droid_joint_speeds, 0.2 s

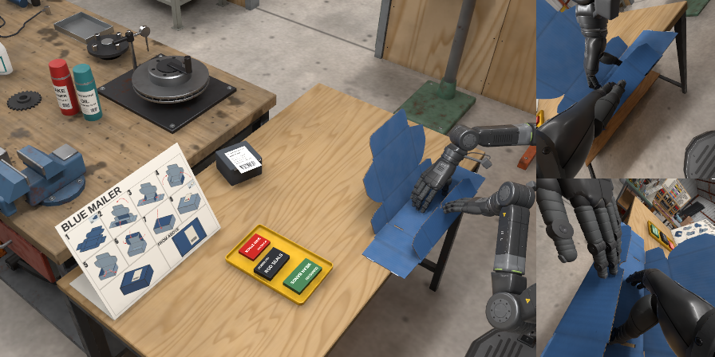R joints 61 24 -65 74 83 -60 -40, 534 -39 815, 2 2 -100, 23 97 3, 96, tips 15 -12 123, 21 106 124, 4 107 125, -13 107 121, -28 105 102. L joints 32 16 -48 122 18 -101 36, 376 22 845, -10 4 -99, -92 37 10, 30, tips 55 -104 74, 27 -143 97, 3 -154 101, -17 -145 97, -40 -122 85. Torso joints 282. Base. Camera 208 1316 2093, 43 -60 -68, -81 -59 0

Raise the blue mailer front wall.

[0.00, 0.00, 0.00, 0.00, 0.00, 0.00, 0.00, 0.08, 0.000, 0.000, 0.000, 0.000, 0.000, 0.000, 0.000, 0.000, 0.000, 0.000, 0.000, 0.000, 0.000, 0.000, 0.000, -0.24, 0.20, -0.13, 0.50, -0.36, 0.17, 0.12, 0.70, 0.000, 0.000, 0.000, 0.000, 0.000, 0.000, 0.001, 0.006, 0.008, 0.000, 0.000, 0.000, 0.000, 0.000, 0.000, 0.000, 0.000, 0.000, 0.00]
